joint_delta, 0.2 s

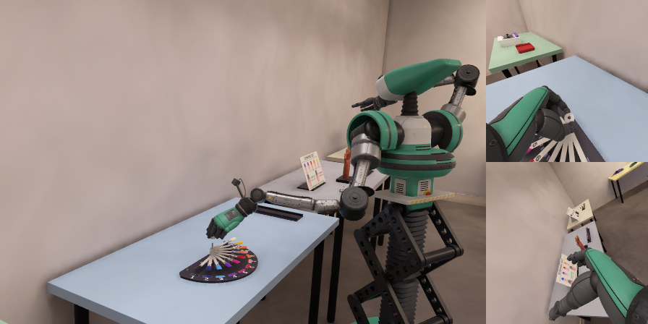R joints 3 140 31 138 -114 63 7, 478 -175 544, 85 40 -34, 38 -92 -12, 96, tips 15 -12 123, 21 106 124, 4 106 125, -13 107 122, -28 104 102. L joints -30 30 57 92 21 -50 78, 213 767 104, 52 14 -84, 25 -97 -1, 8, tips 15 -31 124, 15 -64 125, 7 -44 69, -10 -41 61, -22 -40 55. Torso joints 291. Base. Camera -1081 1423 677, 84 -50 -20, -50 -86 4

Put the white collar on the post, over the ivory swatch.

L506500496495488501506492t500496499i500504499m500500500r500501500l500500500 B500500500
